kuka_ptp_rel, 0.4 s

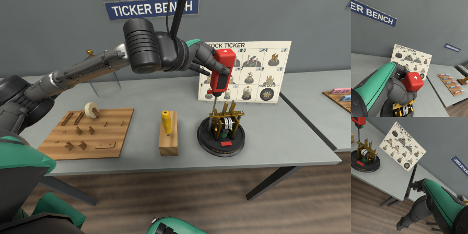R joints 27 66 21 120 83 -100 6, 417 -360 1098, 0 -1 -100, 94 35 0, 96, tips 15 -12 123, 21 106 124, 4 106 125, -13 107 122, -28 104 102. L joints 80 62 -58 137 45 -63 124, 493 62 1127, 36 -78 -51, -91 -42 0, 36, tips 14 -20 124, 21 -71 125, 4 -71 126, -12 -71 122, -28 -67 109. Torso joints 231. Base. Head 24 38. Camera 139 34 1283, 63 32 -71, 40 -92 -6

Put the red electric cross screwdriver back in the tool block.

R: PTP_REL {A1 -0.10, A2 -0.07, A3 0.18, A4 0.07, A5 -0.01, A6 -0.08, A7 -0.01}
L: PTP_REL {A1 1.01, A2 -0.29, A3 0.57, A4 -0.71, A5 2.25, A6 -0.42, A7 -1.46}
L: GRIP(20.7)
